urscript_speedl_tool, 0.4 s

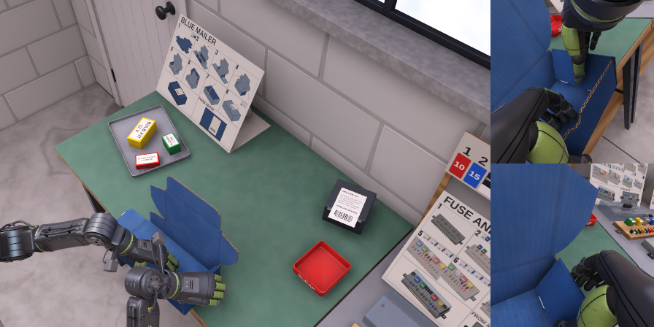R -106 1118 516, 6 95 31, 100 -6 -2, 56, tips 13 9 124, 21 80 126, 4 79 125, -12 80 122, -27 83 109. L -234 1141 540, 4 96 -27, -98 -2 -22, 53, tips 16 -10 124, 21 -78 125, 4 -79 124, -12 -72 120, -28 -76 109. Base. Camera 2012, 0 77 64, 100 0 0

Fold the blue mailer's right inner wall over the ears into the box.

speedl(in_tool([0.000, 0.009, -0.007, -0.04, 0.01, -0.12]), a=5) # right
rq_move(61) # right
set_thumb([0.003, -0.020, 0.001]) # right
set_index([0.001, 0.019, 0.002]) # right
set_middle([0.000, 0.021, 0.000]) # right
set_ring([0.000, 0.019, 0.000]) # right
set_little([0.000, 0.012, 0.000]) # right
speedl(in_tool([0.000, 0.000, 0.000, 0.00, 0.00, 0.00]), a=5) # left
rq_move(115) # left
set_thumb([0.000, 0.000, 0.000]) # left
set_index([0.000, 0.000, 0.000]) # left
set_middle([0.000, 0.000, 0.000]) # left
set_ring([0.000, 0.000, 0.000]) # left
set_little([0.000, 0.000, 0.000]) # left
set_base([0.000, 0.000, 0.000])
